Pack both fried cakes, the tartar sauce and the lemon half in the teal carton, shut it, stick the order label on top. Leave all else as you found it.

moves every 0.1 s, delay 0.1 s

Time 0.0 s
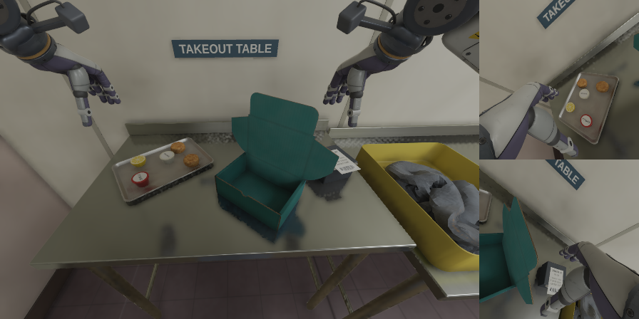C540 R554545346500600500495500600096t515488623i521606624m504606625r487607622l472604602e618537285 L417545346500600500505500400096t515512623i521394624m504394625r487393622l472396602e370542272

hold
R500498500 L500498500
R500493500e500493500 L500493500e500493500
R500486500e500486500 L500486500e500486500
R500480500e500481500 L500480500e500481500
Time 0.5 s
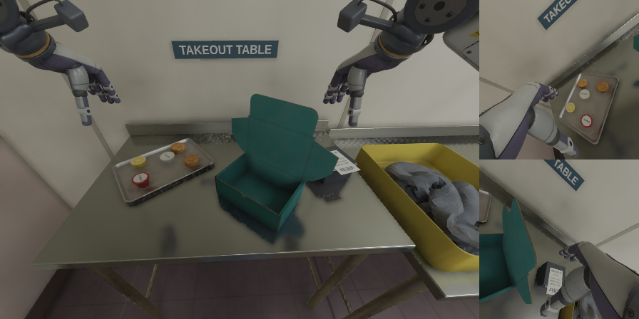C540 R554544346500600500495500600096t515488623i521606624m504606625r487607622l472604602e618538285 L417544346500600500505500400096t515512623i521394624m504394625r487393622l472396602e370543272

R500475500e499478501 L500475500e501478501
R500475500e499477501 L500475500e501477501
R500478500e500478500 L500478500e500478500
R500480500e500479500 L500480500e500479500
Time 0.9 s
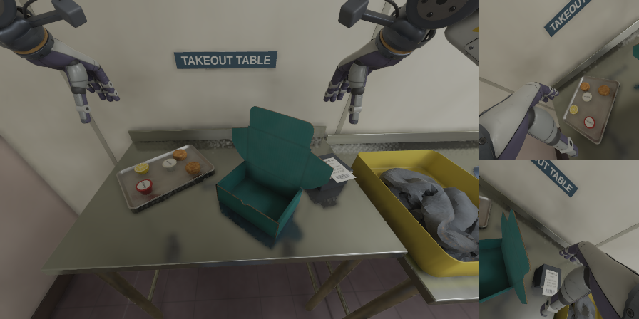C540 R554543346500600500495500600096t515488623i521606624m504606625r487607622l472604602e618536285 L417543346500600500505500400096t515512623i521394624m504394625r487393622l472396602e371541272

R500480500e500479500 L500480500e500480500
R500479500e500479500 L500479500e500479500
R500479500e500479500 L500479500e500479500
R500479500e500479500 L500479500e500479500
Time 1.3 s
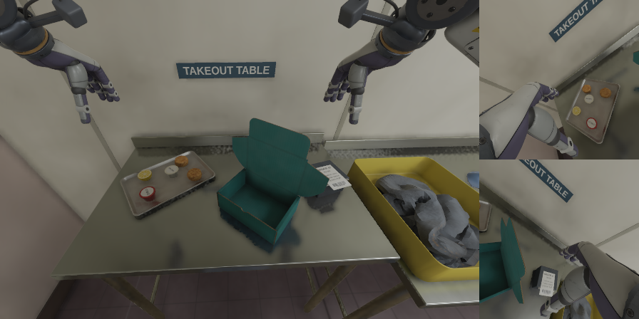C540 R554543346500600500495500600096t515488623i521606624m504606625r487607622l472604602e618536285 L417543346500600500505500400096t515512623i521394624m504394625r487393622l472396602e371541272

R500480500e500480500 L500480500e500480499
R500482500e500481500 L500482500e500481500
R500482500e501481500 L500482500e499481500
R500483500e502480499 L500483500e499480498
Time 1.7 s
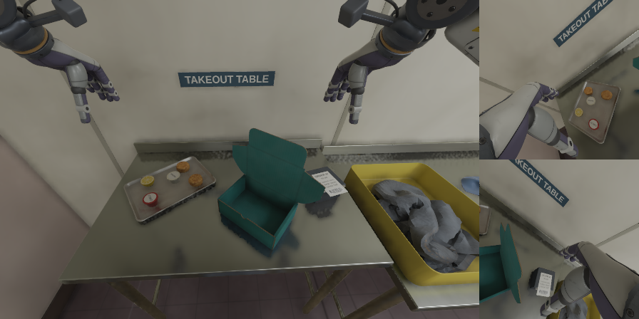C540 R554543346500600500495500600096t515488623i521606624m504606625r487607622l472604602e618537285 L417543346500600500505500400096t515512623i521394624m504394625r487393622l472396602e371541272

R500488500e502485498 L500488500e498485498
hold
hold
hold
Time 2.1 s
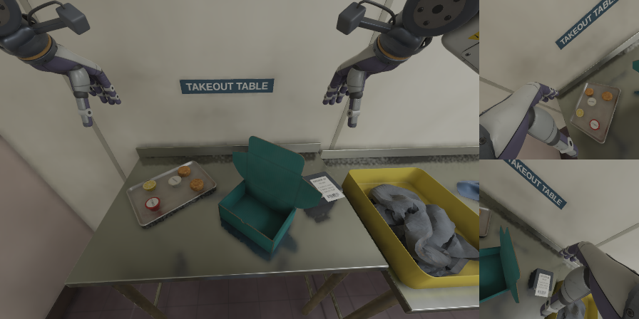C540 R554545346500600500495500600096t515488623i521606624m504606625r487607622l472604602e618537285 L417545346500600500505500400096t515512623i521394624m504394625r487393622l472396602e370542272

hold
hold
R500499499 L500499499
R499500499500500501500
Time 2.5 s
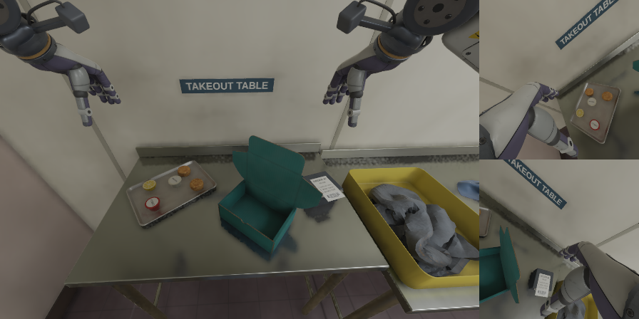C540 R554545346500600500495500600096t515488623i521606624m504606625r487607622l472604602e618537285 L417545346500600500505500400096t515512623i521394624m504394625r487393622l472396602e370542272

R497501499499500502500
R493503499498500505500
R489505498496499508500
R485507496495499510500e501503500
